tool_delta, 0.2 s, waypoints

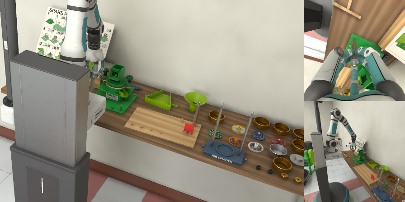R -174 950 1694, 1 100 0, 77 -1 63, 14, tips 0 -15 147, 14 -5 147, 9 12 146, -9 13 147, -15 -5 146. Base. Camera 1119, 7 53 84, 99 -13 0

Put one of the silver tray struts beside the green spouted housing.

R500500504499500501486t500513493i482506489m489485490r513485488l516506490 B500500500
